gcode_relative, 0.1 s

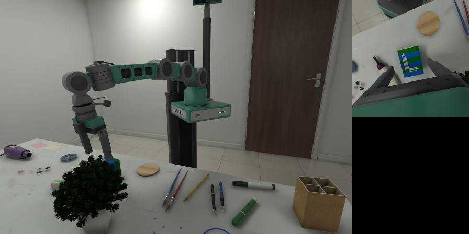R 366 -574 116, -7 10 -99, 80 60 0, 106. Camera 1009 -512 392, -90 35 -25, 37 93 -4

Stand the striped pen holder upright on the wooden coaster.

G91 G1 X0.6 Y-0.2 Z-9.8 A0.0 B0.0 C0.0 S96.0
